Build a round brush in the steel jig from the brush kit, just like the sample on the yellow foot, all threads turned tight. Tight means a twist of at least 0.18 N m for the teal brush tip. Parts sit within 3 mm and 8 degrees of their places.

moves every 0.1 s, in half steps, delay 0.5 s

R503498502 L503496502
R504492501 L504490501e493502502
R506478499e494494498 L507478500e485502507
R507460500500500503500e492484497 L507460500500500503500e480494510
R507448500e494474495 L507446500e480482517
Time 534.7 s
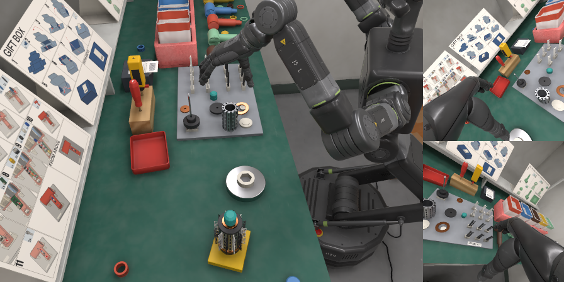C548 R549644508500600500405500531096t515488623i521606624m504606625r487607622l472604602e610614568 L508630420500600500595500469096t515512623i521394624m504394625r487393622l472396602e573632371

R504438501e499462492 L506436502e479470525
R503446502e502460491 L503444502e485468521
R500454503e502462494 L500454503e488468516
R500456503e501462496 L502456501e491468513
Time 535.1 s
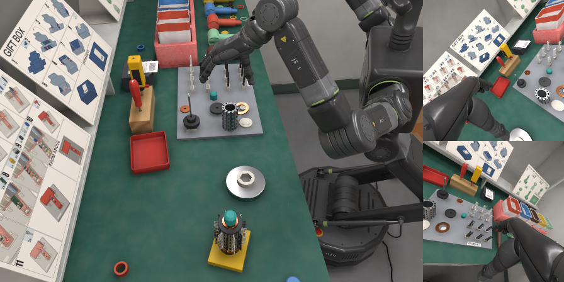C548 R549641508500600500405500531096t515488623i521606624m504606625r487607622l472604602e610613568 L509627420500600500595500469096t515512623i521394624m504394625r487393622l472396602e572632372

R502452501e500460493 L500452503e491466516
R502452501e501460496 L500454503e491466516
R500456503e499462494 L500456503498500499500e489468519
R500462503498500499500e498466496 L500460503e487474518
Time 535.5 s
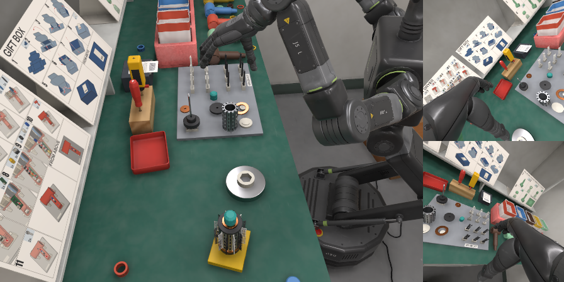C548 R550630508499600500405499531096t515488623i521606624m504606625r487607622l472604602e609607567 L509616420499600501595501469096t515512623i521394624m504394625r487393622l472396602e568627376

R500474503e497472500 L500472503e487484515
Re494488501 Le487500511
hold
hold
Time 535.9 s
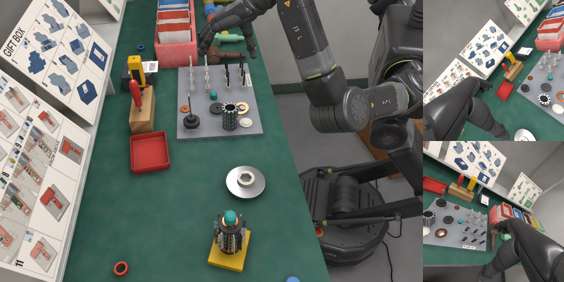C548 R549621508499600500405499531096t515488623i521606624m504606625r487607622l472604602e610599566 L509607420499600500595501469096t515512623i521394624m504394625r487393622l472396602e566621378

L504496501500500500500
hold
L503496502
B500503502
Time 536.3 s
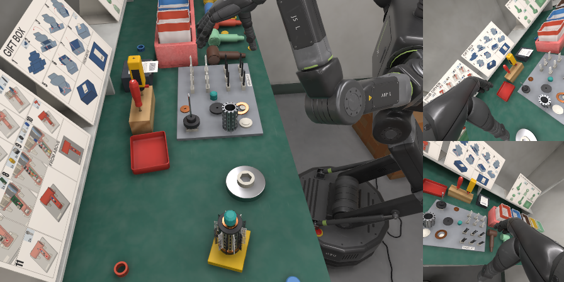C548 R549617508500600500405500531096t515488623i521606624m504606625r487607622l472604602e609594566 L508603420500600500595500469096t515512623i521394624m504394625r487393622l472396602e564617381

B500510508
B500520515
B500530521
B500538527
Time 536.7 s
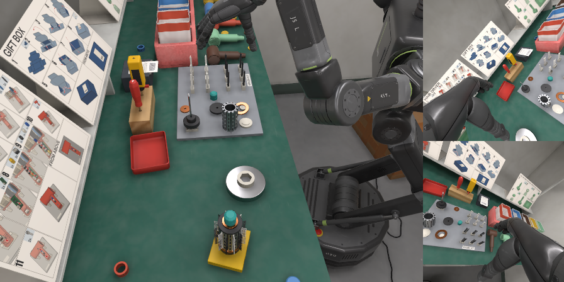C548 R549617508500600500405500531096t515488623i521606624m504606625r487607622l472604602e609594566 L508603420500600500595500469096t515512623i521394624m504394625r487393622l472396602e563618382

B500544532
B500551537
B500555540
B499556541
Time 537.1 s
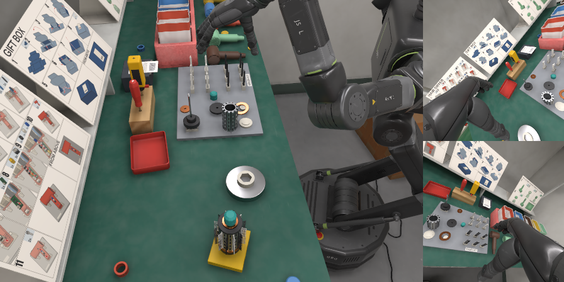C548 R547617501500600499404500528096t515488623i521606624m504606625r487607622l472604602e606594561 L509603412500600499596500472096t515512623i521394624m504394625r487393622l472396602e564618376

B499557541
B499557541
B500553539
R502498507500500500500 B500550536
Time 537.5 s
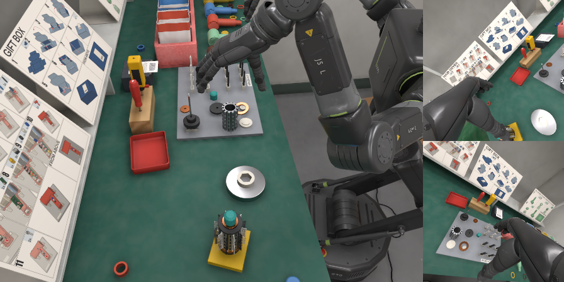C548 R538617469500600499402500519096t515488623i521606624m504606625r487607622l472604602e592594539 L509603377500600500598500482096t515512623i521394624m504394625r487393622l472396602e568618350

B500544532
B500537527
B500529521
B500520514
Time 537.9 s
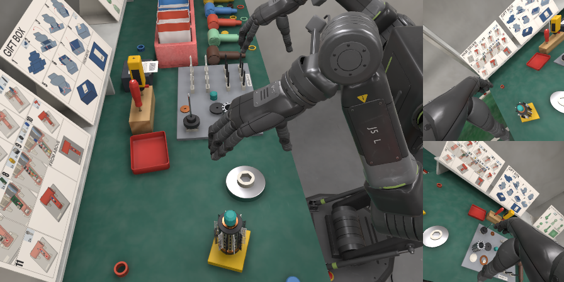C548 R533617431500600500400500506096t515488623i521606624m504606625r487607622l472604602e578594507 L516603335500600500600500494096t515512623i521394624m504394625r487393622l472396602e578618317

B500510507
hold
L501496508
hold
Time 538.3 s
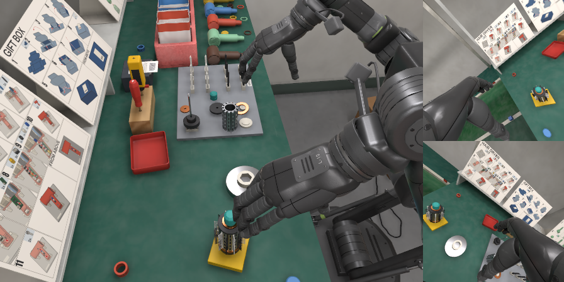C548 R532617403500600500400500497096t515488623i521606624m504606625r487607622l472604602e569594481 L524603306500600500600500503096t515512623i521394624m504394625r487393622l472396602e587618292

hold
hold
hold
hold
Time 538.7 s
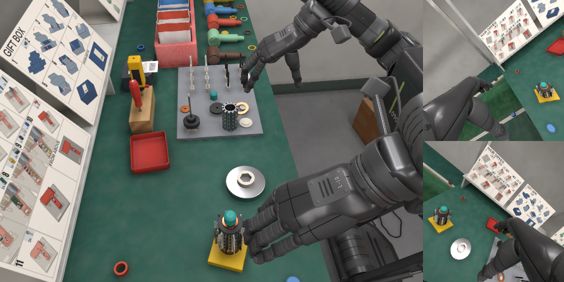C548 R532617398500600500400500495096t515488623i521606624m504606625r487607622l472604602e568595474 L526603301500600500600500505096t515512623i521394624m504394625r487393622l472396602e590618285

hold
hold
hold
hold
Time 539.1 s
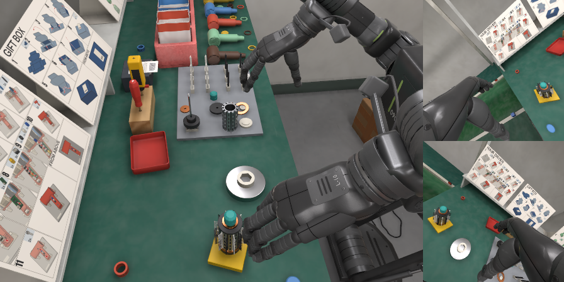C548 R532617397500600500400500495096t515488623i521606624m504606625r487607622l472604602e568594474 L526603301500600500600500505096t515512623i521394624m504394625r487393622l472396602e591618285

Rm500498500
Ri498500500m500481499r500489501l500498501
Ri496500500m500456485r500458494l502476507
Ri495500500m502445462r502437467l506446496
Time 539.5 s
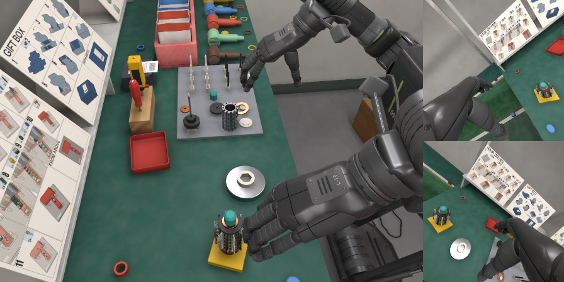C548 R532617398500600500400500495096t515488623i521606624m504606625r487607622l472604602e568594474 L526603301500600500600500505096t515512623i521394624m504394625r487393622l472396602e591618285

Rm502460457r503450448l507440468
Ri498500500m502483470l505463455
Rl501490465
Rm500499494l500500486
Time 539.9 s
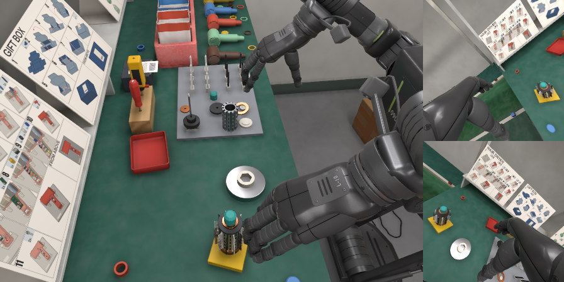C548 R532617397500600500400500495096t515488623i520606624m504593625r487599622l472602603e568594474 L526603301500600500600500505096t515512623i521394624m504394625r487393622l472396602e591618285

Ri500499500m500500495r500501495l500501494
R495506514497500500500t500506501i500494501 L508506506503506500500
R483518530494500501500t500511501i500489501 L513520512506514499500e520514480
R465534551492502501500t500512501i500486501 L520536517508524499500e537520467
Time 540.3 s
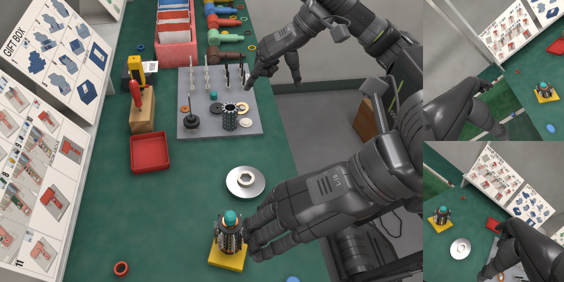C548 R532617398500600500400500495071t515488623i516605624m506544580r490539572l479538570e568594474 L526603301500600500600500505096t515512623i521394624m504394625r487393622l472396602e591618285

R451544566488502499500t500513500i500486500 L525546521510532497500e542526464
R443552577486504499500t500513500i500487500 L528550523511534498500e537536467
R440554582484504501500t500513500i500488500 L528550523511536498500
R441560583484502501500t500511500i500495500 L528552523512536497500
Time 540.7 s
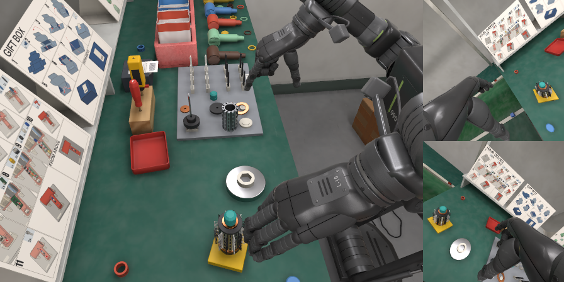C548 R532618399500600499400500495066t515491624i515601625m506543574r490540567l479539560e567595474 L526604301500600501600500502096t515512623i521394624m504394625r487393622l472396602e591618285

R441558583486502499500t500504500i500495500 L527550520512536497500
R441558583486504499500t500503500 L526546519512532497500
R440558582486504502500t500498500i499500500 L523538517510526497500
R441558581486502502500t500510499i500490499m500500499r500500499l500500499 L514524511507518498500
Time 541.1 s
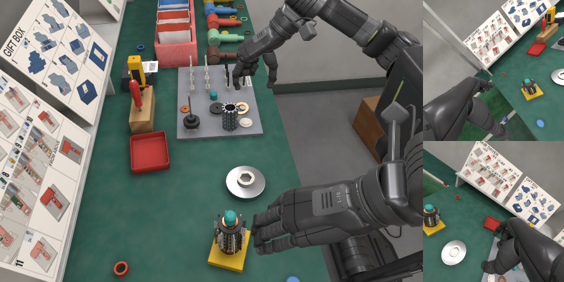C548 R521627411500600491400500497040t515508624i516583625m506543574r490540566l479539560e566604487 L531614305502600507598499481096t515512623i521394624m504394625r487393622l472396602e598623279

R440556582484502501500t500502500i500499500m501500500r500500499l501500500 L507510508
R438558584484504501500t500509499i501492499m500500499l500500499
R438558584484504501500t500497500i500504500m500500501r500500501l500500501
R441558583484504501500
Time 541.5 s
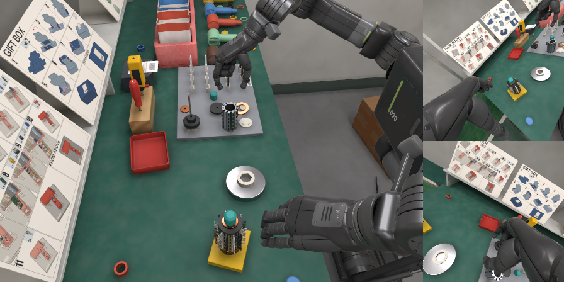C548 R509639427500598481400500499030t515515624i515577625m506543574r490540566l479539560e569616501 L535624309507599514591499459096t515512623i521394624m504394625r487393622l472396602e603631275

R442558582484504501500i499505501
R441560581484504501500
R441562581484504501500
R453568560486502502500
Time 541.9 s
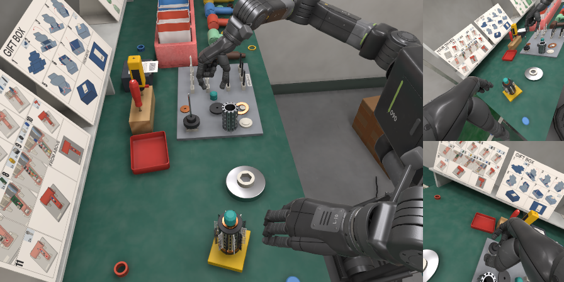C548 R496651442500596471400500501021t515522624i516571625m506543573r490540566l479539559e573627511 L537626310508598516589500454096t515512623i521394624m504394625r487393622l472396602e604634274

R471578526492502501500
R488582493494502501500e496530495
R497578473
R501564468
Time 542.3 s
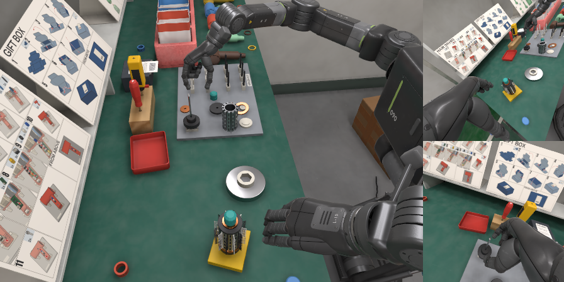C548 R484663457499592461400500503027t515517624i515576626m506543574r490540567l479539560e575636515 L537626310508598516589500454096t515512623i521394624m504394625r487393622l472396602e604634274

R502550474
R501530486
R502512494
hold
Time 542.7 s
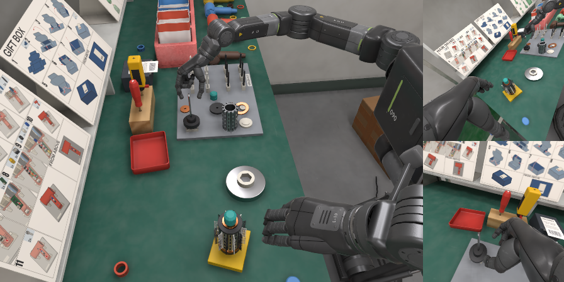C548 R478678461499590456400501504028t515517624i515576626m506543574r490540567l479539560e575643515 L536626311508598516589500454096t515512623i521394624m504394625r487393622l472396602e604634274

hold
hold
hold
hold
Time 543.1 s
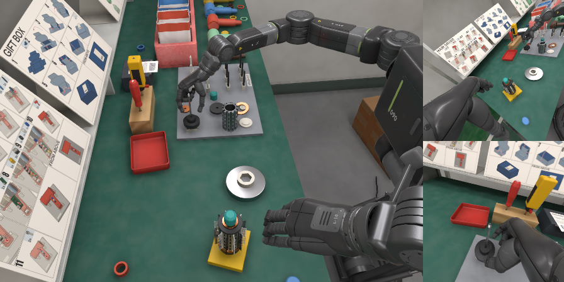C548 R478688457498590456400500504028t515517624i515576626m506543574r490540567l479539560e574647513 L537626310508598516589500454096t515512623i521394624m504394625r487393622l472396602e605634274

R503496502 L504496501
hold
R503496502
L503496502
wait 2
R501504498
R499514492502500501500
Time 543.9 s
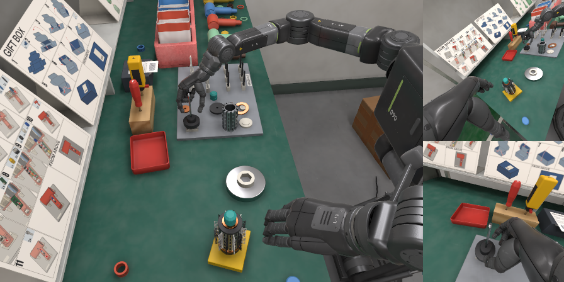C548 R478687457498590456400500504028t515517624i515576626m506543574r490540567l479539560e574647513 L537626310508598516589500454096t515512623i521394624m504394625r487393622l472396602e605633273

R499524487
R501524486t500501501i500498500
R503520490t500505501i500494500
R502512494t500505500
R502506497t500506500i500494500
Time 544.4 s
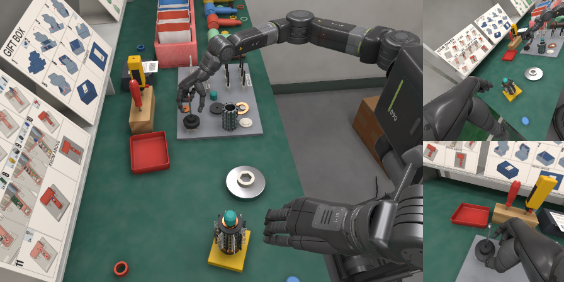C548 R478688457498590456400500504028t515517624i515576626m506543574r490540567l479539560e574647513 L537626310508598516589500454096t515512623i521394624m504394625r487393622l472396602e605633274

Rt500506500i500494500
Ri500494500
Rt499501499i500497499
Rt500508498i501490498m500500499r500500498l500500499
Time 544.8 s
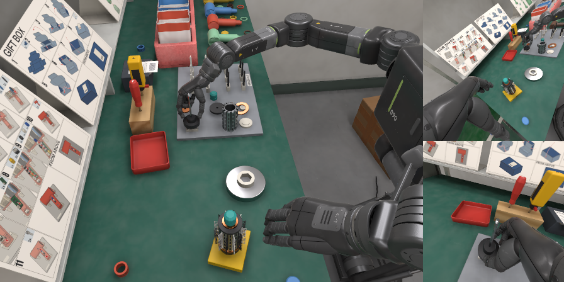C548 R478692454498590457400500504025t515519625i515574626m506543574r490540567l479539560e573649512 L537626310508598516589500454096t515512623i521394624m504394625r487393622l472396602e605633274

Rt501516496i503483495m500500497r500500497l501500497
Rt501522494i503479493r500500497
R502496501m500500497r500500497l501500497
R502486501m500500497r500500497
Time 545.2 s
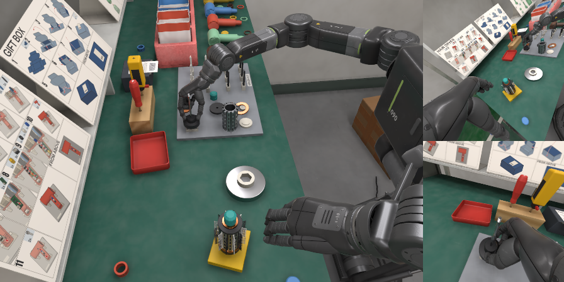C548 R478693454498590456400500504017t516524625i515569626m506543574r490540567l479539560e573649512 L537626310508598516589500454096t515512623i521394624m504394625r487393622l472396602e605633274

R502472501t502518495i503483495m500500497r500500497l500500498
R502460501t501512497i502489497m500500497r500500497l500500498
R505458496t501510498i501491498m500500497r500500497l500500498
R519460477t501511498i501490498m500500497l500501498
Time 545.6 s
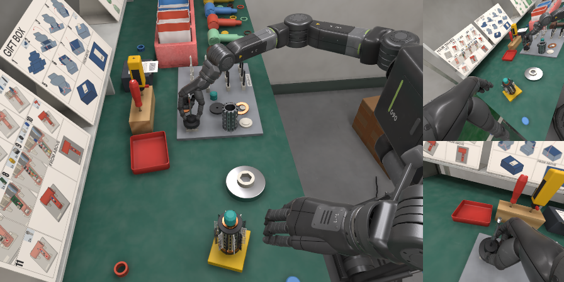C548 R478693454498590456400500504016t516524624i516567625m506543572r490540564l479539558e573649512 L537626310508598516589500454096t515512623i521394624m504394625r487393622l472396602e605633274

R536466452500498500500t502513497i502487497m500500497r500501498l500501498
R553480428t501515497i502485496m500500497l500501498
R561488413t502517496i503483495m500501498r499501498
R566492407t502519495i503481494r499501499l500501499
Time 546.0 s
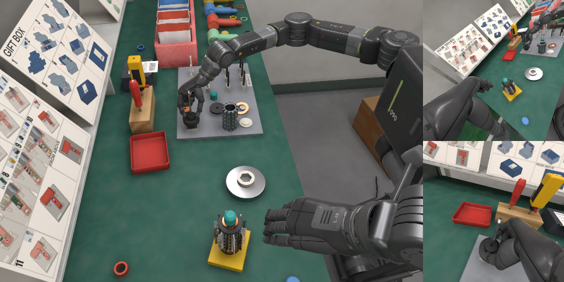C548 R478689454498590457400500504016t515524624i515567625m507543568r490540560l479539555e573648512 L537626310508598516589500454096t515512623i521394624m504394625r487393622l472396602e605633274

R566494407t502521494i503479493m500501499l500501499
R566494407r500502499
R566494407e479496475
R566494407500498500500e473494465
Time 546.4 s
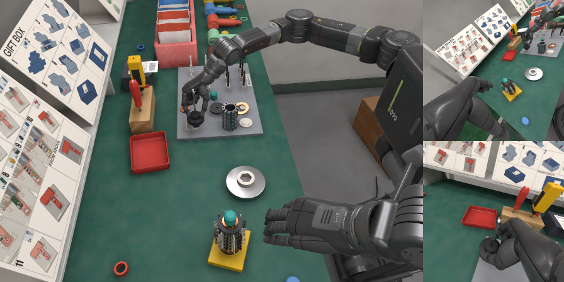C548 R485683443498590457400500504016t515525624i515567626m507544564r491541558l479541552e573645512 L537626310508598516589500454096t515512623i521394624m504394625r487393622l472396602e605633274

R566494407
R567494405
R565494409
R559494419
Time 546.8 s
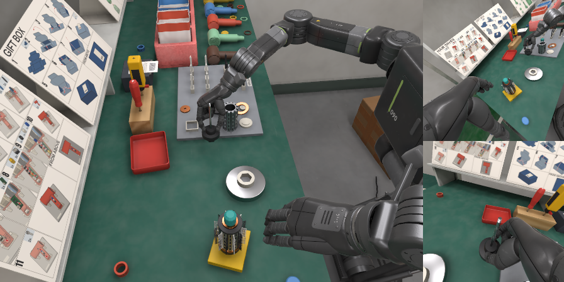C548 R497682427498590457400500504016t515525624i515567625m507545563r490542557l478542551e571645510 L537626310508598516589500454096t515512623i521394624m504394625r487393622l472396602e605633274

R549498434
R535506456
R521514475
R509510492
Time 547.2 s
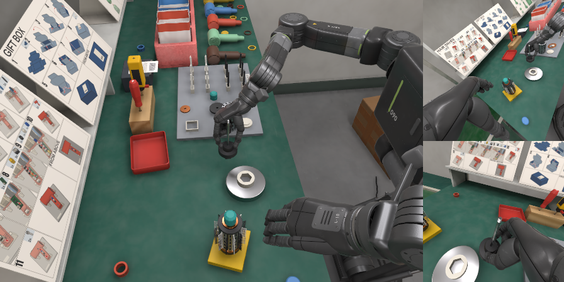C548 R509682408498590457400500503016t515525624i515567625m507545563r490543556l478542551e565644502 L537626310508598516589500454096t515512623i521394624m504394625r487393622l472396602e605633274

hold
hold
hold
hold
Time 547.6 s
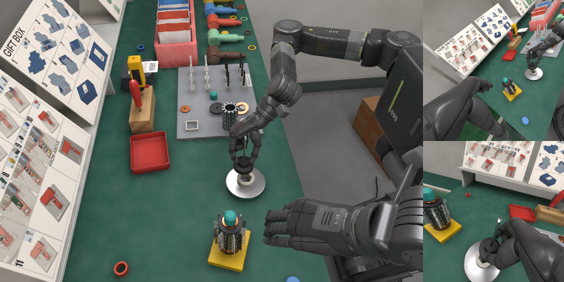C548 R519682394498590457400500503016t515525624i515567625m507545563r490543556l478542551e560645493 L537626310508598516589500454096t515512623i521394624m504394625r487393622l472396602e604633274

hold
hold
hold
hold
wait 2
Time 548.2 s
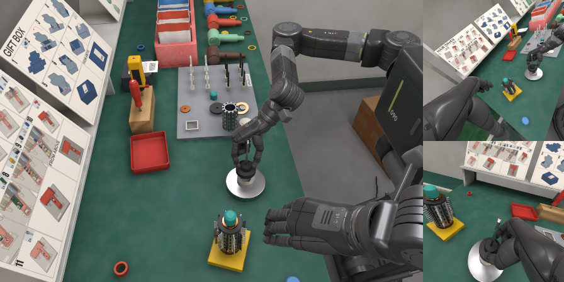C548 R520683393499590457400500503016t515525624i515567625m507545563r490543556l478542551e560646491 L537626310508598516589500454096t515512623i521394624m504394625r487393622l472396602e604633274

hold
R503504502
R505512504497500500500
R505516504
R503514502
R503510502
R503510502
R503510502
R502510501
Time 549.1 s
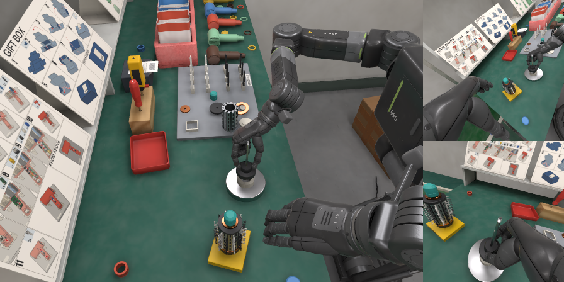C548 R520685393498590456400500503016t515525624i515567625m507545563r490543556l478542551e560647492 L537626310508598516589500454096t515512623i521394624m504394625r487393622l472396602e605633274

R502506501
hold
hold
hold
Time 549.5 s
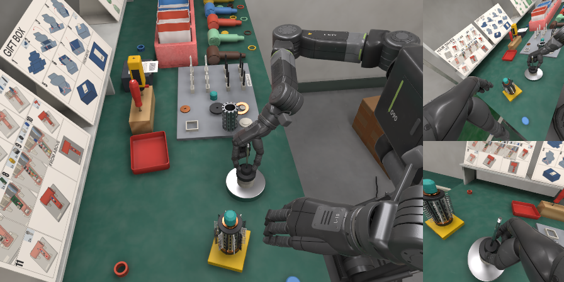C548 R520688393498590456400500503016t515525624i515567625m507545563r490543556l478542551e561648492 L537626310508598516589500454096t515512623i521394624m504394625r487393622l472396602e604633274

R502500504
R502504504
R500508503
R502506501t502516496i503485496
Rt501505499i501495499
R503494502t500499500i500501500
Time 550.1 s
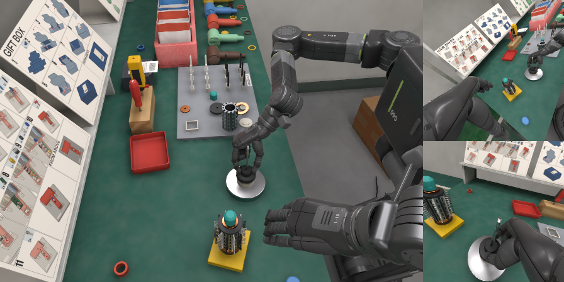C548 R520689393498590456400500503016t515525624i515567625m507545563r490543556l478542551e561649492 L537626310508598516589500454096t515512623i521394624m504394625r487393622l472396602e604633274

Ri499501500
Rt500498500i500501500
Rt500498500i500502500
Rt500495500i500506500m500500502r500499501l500499501
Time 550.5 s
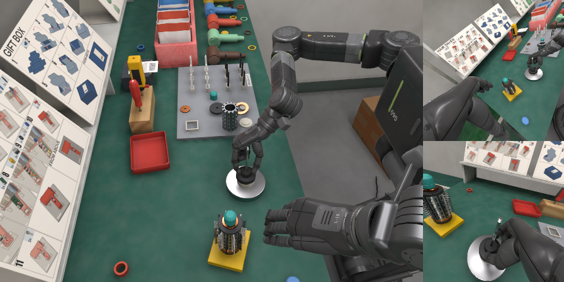C548 R520691393498590456400500503016t516525624i515567626m507545563r490543556l478542551e561650492 L537626310508598516589500454096t515512623i521394624m504394625r487393622l472396602e604633274

Rm500499506r500497503
Rt500498500r500498506l501498505
Rm500500506r500500505l501499504
R501488506m500500506r500500503
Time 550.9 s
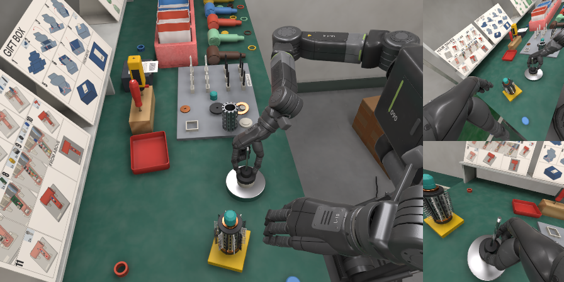C548 R520691393498590456400500503019t515523625i515569626m507545563r490543556l478542551e561650492 L537626310508598516589500454096t515512623i521394624m504394625r487393622l472396602e604633274

R502472514r500500502l501499503
R502452524r500500502
R502436534r500500502l500499502
R502424538r500500502l500500502
